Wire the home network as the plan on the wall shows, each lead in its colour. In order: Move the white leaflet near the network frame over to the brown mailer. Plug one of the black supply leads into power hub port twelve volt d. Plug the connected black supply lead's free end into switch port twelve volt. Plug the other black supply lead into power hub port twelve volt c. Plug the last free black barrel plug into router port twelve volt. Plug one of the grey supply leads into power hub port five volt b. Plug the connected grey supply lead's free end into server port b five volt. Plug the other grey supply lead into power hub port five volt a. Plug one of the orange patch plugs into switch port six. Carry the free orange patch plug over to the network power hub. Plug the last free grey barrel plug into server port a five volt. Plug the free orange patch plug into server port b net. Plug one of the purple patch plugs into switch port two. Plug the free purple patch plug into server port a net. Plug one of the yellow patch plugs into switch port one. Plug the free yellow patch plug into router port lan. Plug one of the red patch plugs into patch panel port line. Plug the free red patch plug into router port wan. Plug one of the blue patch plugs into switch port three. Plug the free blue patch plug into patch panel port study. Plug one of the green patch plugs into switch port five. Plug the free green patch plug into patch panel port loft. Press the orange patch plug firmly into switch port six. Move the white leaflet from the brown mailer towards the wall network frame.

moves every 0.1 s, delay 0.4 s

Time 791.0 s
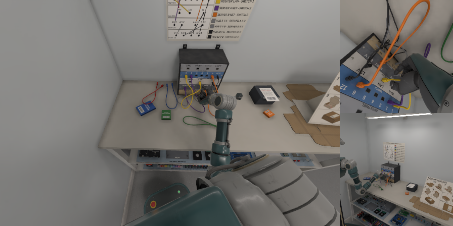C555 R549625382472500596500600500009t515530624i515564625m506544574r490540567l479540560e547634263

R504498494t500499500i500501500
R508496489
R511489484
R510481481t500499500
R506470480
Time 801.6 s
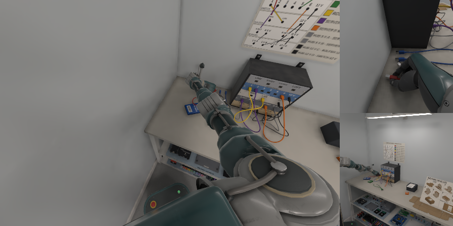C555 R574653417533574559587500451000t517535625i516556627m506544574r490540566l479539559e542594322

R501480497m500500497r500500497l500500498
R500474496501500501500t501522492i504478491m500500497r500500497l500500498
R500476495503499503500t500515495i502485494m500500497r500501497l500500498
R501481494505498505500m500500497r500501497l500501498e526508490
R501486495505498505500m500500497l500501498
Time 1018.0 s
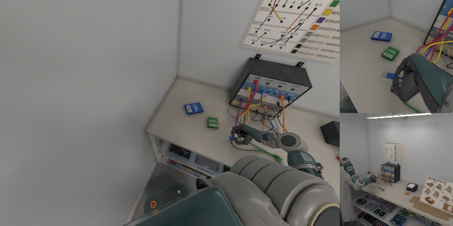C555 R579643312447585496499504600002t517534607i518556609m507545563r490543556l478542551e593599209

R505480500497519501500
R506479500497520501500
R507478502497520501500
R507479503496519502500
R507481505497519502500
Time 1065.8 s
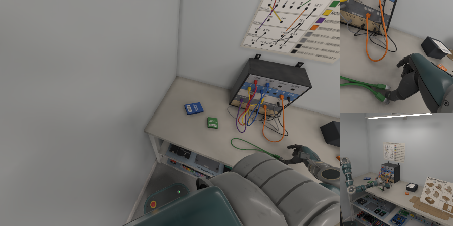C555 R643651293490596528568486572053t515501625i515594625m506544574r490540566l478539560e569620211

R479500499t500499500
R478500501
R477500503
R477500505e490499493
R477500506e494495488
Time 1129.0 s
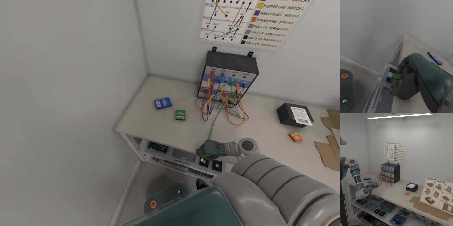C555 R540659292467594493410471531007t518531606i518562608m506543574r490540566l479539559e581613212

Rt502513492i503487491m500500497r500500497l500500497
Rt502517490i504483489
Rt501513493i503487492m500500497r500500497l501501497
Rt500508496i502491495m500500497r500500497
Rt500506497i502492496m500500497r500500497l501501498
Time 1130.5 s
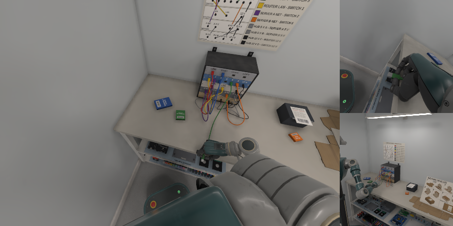C555 R540658292467594493410471531002t518533606i519558608m506543564r491541557l479541552e581612212

R498464496491514508500
R500460498491516508500t500507496i501491495
R504464504491516505500t500506496i501492495
R509472509490515502500t500508496i501490494
R511481513488514498500t500510495i502489493
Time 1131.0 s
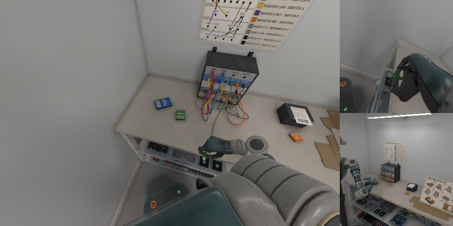C555 R539644291461592491415468542003t518533606i519558608m506545563r490542556l478542551e582610209

R512486515487514496500t501512494i503487492
R514486519487514494500t500507496i502491495
R517484522488514494500t500506496i502492495
R519483524488514494500
R520483524487514494500t500506497
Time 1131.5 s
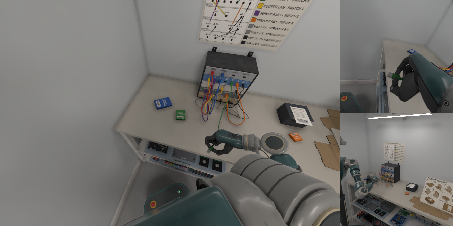C555 R543629294455588486431475568003t518534606i518558608m506545562r490543556l478542551e584607207

R520483524487514494500
R520483524487514494500
R519484523487514494500
R518485522487514494500
R517486521487513494500
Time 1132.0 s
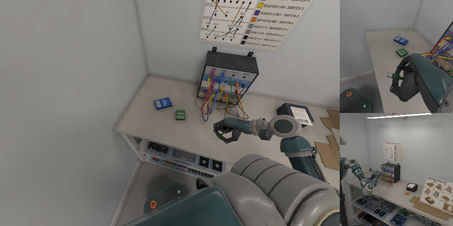C555 R553621305459588476448499586003t518534606i519558608m506545562r490543556l478542551e596602218

R516487521487513494500
R515488521488513494500
R514489521489513494500
R513491517493515495500
R511493514498517496500
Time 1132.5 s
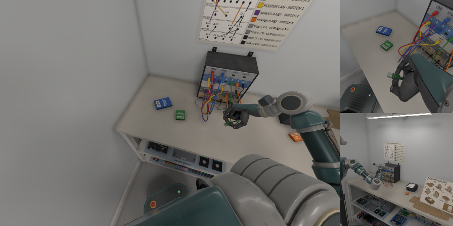C555 R563613316461585465471525592003t518534606i519558608m506545562r490543556l478542551e608593233

R510494510502519496500
R509494510504520496500
R508495509504520496500
R507496510504519497500
R507496510504519497500
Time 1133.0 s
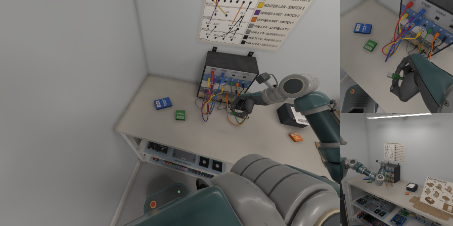C555 R570609325458584465499538592003t518534606i519558608m506545562r490543556l478542551e613585244

R507496510504519497500
R507496510504519496500e501498499
R507496510504519496500
R506496510504519496500
R506496511504519497500
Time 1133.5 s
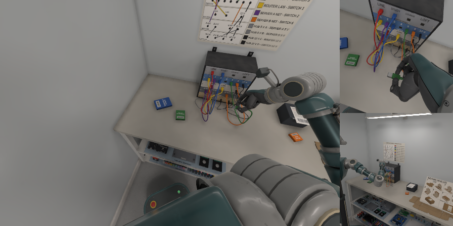C555 R575607331455588486533531589003t518534606i519558608m506545562r490543556l478542551e612587242

R506497511504519497500
R506498511504519497500
R505498511504519496500
R504497511504519496500
R504497510504519496500e504491514
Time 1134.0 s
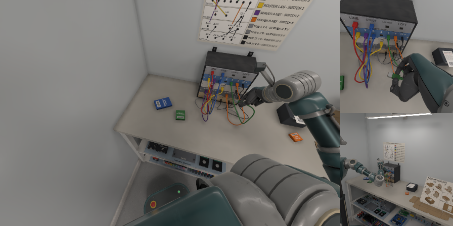C555 R579605338459591507563523575003t518534606i519558608m506545562r490543556l478542551e613586243

R504498510504519497500e504490515
R504499509504519497500e504490516
R504498510504519497500
R504498510504519497500
R504498511504519497500
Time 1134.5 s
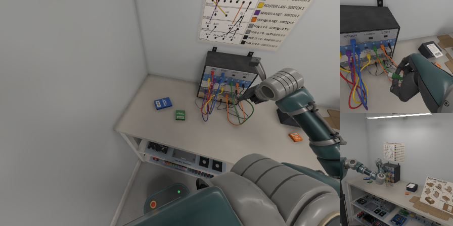C555 R582604344470592526585514550003t518534606i519558608m506545562r490543556l478542551e614584249

R504498510504519496500
R503497510504519496500
R503498510504519497500
R503498511504519497500e499471530
R503498511504519497500
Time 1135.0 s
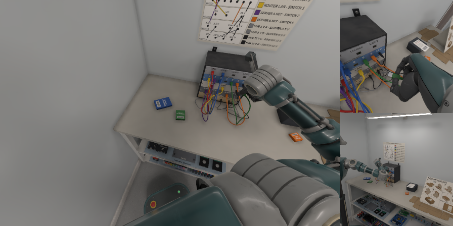C555 R586604350486591540598506520003t518534606i519558608m506545562r490543556l478542551e615578260

R503498511504519497500i501491495
R504498509504518498500i501492495
R504499507503516498500
R507502504502510498500
R509504502
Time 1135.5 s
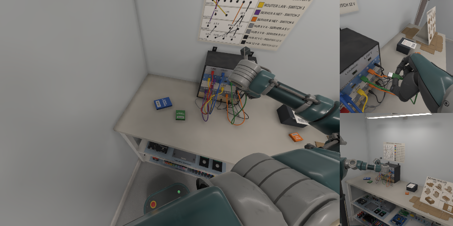C555 R589603356507588547599500486003t518534606i519558608m506545562r490543556l478542551e615565275

R507504499
hold
hold
R499499499
hold
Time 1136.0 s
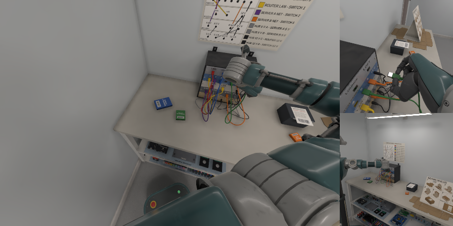C555 R593604359518586548595497468003t518534606i519558608m506545562r490543556l478542551e613553284

hold
R500499505498500502500
R501498511497501504500
R502498515496501504500
R502498514496501504500
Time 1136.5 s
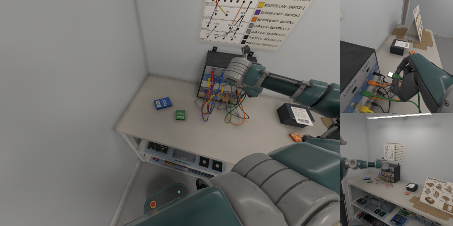C555 R594604359518586548595498468003t518534606i519558608m506545562r490543556l478542551e613554283

R502498513496501504500
R502498512496501504500
R501498508
hold
hold
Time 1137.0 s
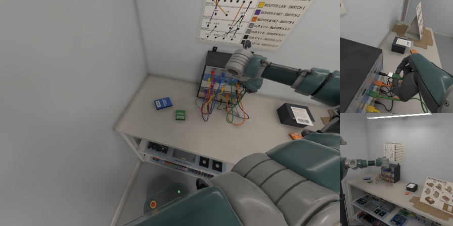C555 R595604365514590542594501467003t518534606i519558608m506545562r490543556l478542551e611548287

hold
hold
hold
R499499497
hold
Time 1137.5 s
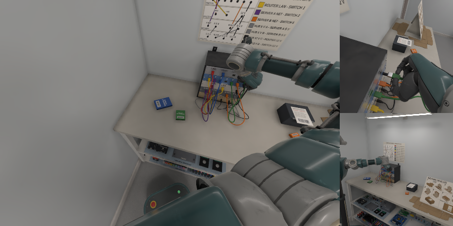C555 R595604368511591540594503466003t518534606i519558608m506545562r490543556l478542551e609544290

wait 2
R501499503
R502498508
R502498510
R501498510500499500500
R501499507
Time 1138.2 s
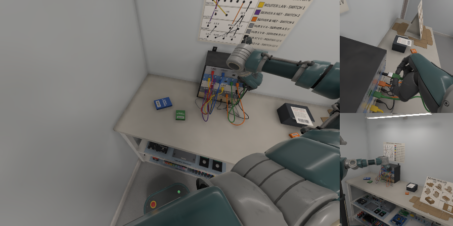C555 R595604368511591540594503466003t518534606i519558608m506545562r490543556l478542551e609544290

R501499504
R501499502
R500499501
R500499501500501500500
R500499501
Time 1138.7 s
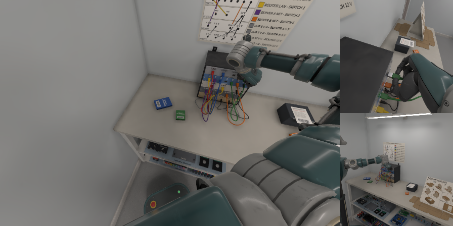C555 R596604373511591540594503467003t518534606i519558608m506545562r490543556l478542551e607540293

R499499501
Rt501507496i502490493
Rt501509495i502488492
Rt502511494i503486491
Rt502513493i503485490
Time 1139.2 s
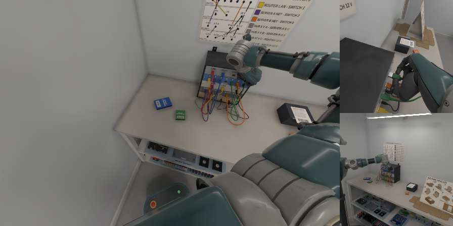C555 R597604374511591539594503466003t518534606i519558608m506545562r490543556l478542551e606539295

Rt502514493i503484490
Rt502515492i504483489
R500498500i503483488
R500498501500498499500
hold
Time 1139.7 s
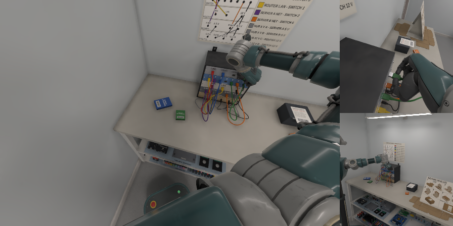C555 R597604374511591539594503466003t518534606i519558608m506545562r490543556l478542551e606539295

R501498501
hold
R500500502
hold
R500500502
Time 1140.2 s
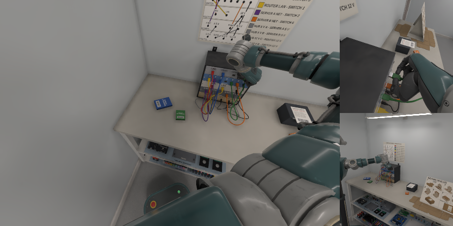C555 R597604374512591539595502467003t518534606i519558608m506545562r490543556l478542551e606539295

hold
R500499501
hold
hold
hold
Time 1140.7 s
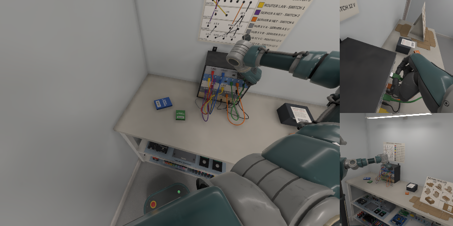C555 R597604375512591539595502467003t518534606i519558608m506545562r490543556l478542551e606539295

R500498501
R501498502
R500498502
R499499503501501500500
R500499503
hold
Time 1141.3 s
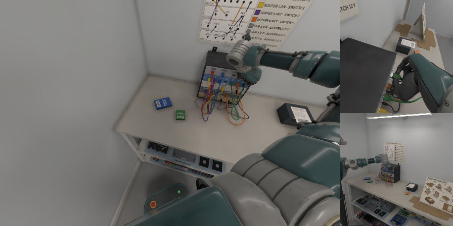C555 R597604375512591539594502467003t517534606i519558608m506545562r490543556l478542551e606538295

R500498503500501500500
R500498504
hold
hold
hold
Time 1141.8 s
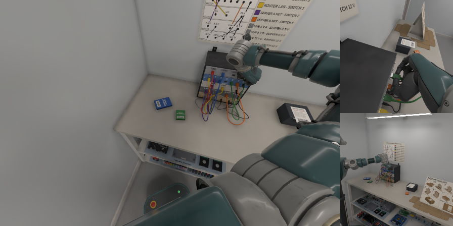C555 R598604376512591540594502466003t517534606i519558608m506545562r490543556l478542551e605538296

R499499500t505518489i504480486
R499499499t504516492i503483489
R499499498t501506498i501494497
Rt500499500i500501500
R499499499t499498500
Rt500497500i500502500
Rt500497501i499502500
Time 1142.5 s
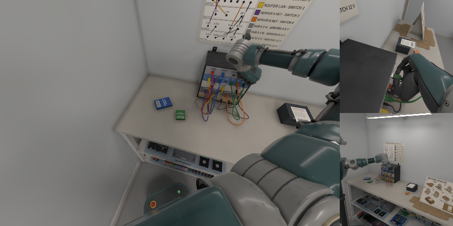C555 R597604376512591539594502466003t517534606i519558608m506545562r490543556l478542551e605538296

Rt500497500i499504500
R499499498t500499500
Rt501500500m500499505r500498504l500498504
Rm500498507r500499504l500499503
Rm500499508r500498507l501498505
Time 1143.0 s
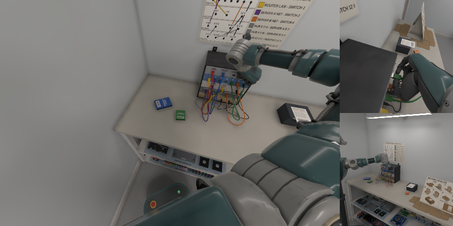C555 R597604376512591539594502466007t516531606i519561608m506545562r490543556l478542551e605538296

R499500494503498499500m500500506l500500503
R498501490505497497500m500500504r500499505l500500503
R498501488506496496500m500500503r500500502l500500502
R497500489506496496500r500500502
R497500493504497498500l500500501
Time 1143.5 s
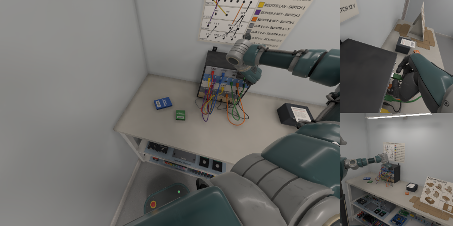C555 R597604376512591539594502466009t517530607i518564608m506543569r490541561l478540555e605538296

Rl500500501
hold
R500500499t501503500i500497500l501499501
Rt501505500i501494500
hold
